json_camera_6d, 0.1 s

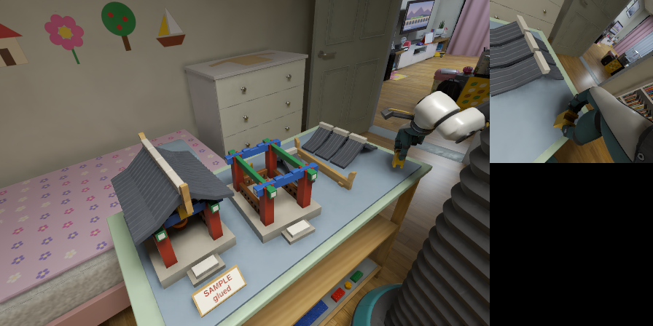R 522 -32 803, 7 83 55, 36 -53 77, 22, tips 15 28 124, 24 64 125, 7 65 125, -10 42 56, -22 42 51. Base. Camera 545, -7 -83 -55
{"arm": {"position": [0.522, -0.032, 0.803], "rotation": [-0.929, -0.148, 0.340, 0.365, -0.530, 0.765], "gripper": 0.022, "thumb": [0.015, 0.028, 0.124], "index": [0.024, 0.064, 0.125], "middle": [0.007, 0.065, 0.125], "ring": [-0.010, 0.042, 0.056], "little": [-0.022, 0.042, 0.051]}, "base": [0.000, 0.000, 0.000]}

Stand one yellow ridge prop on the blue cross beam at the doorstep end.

{"arm": {"position": [0.496, -0.038, 0.789], "rotation": [-0.972, -0.068, 0.223, 0.224, -0.545, 0.808], "gripper": 0.008, "thumb": [0.018, 0.050, 0.117], "index": [0.022, 0.053, 0.122], "middle": [0.006, 0.057, 0.121], "ring": [-0.011, 0.042, 0.056], "little": [-0.021, 0.042, 0.051]}, "base": [0.000, 0.000, 0.000]}
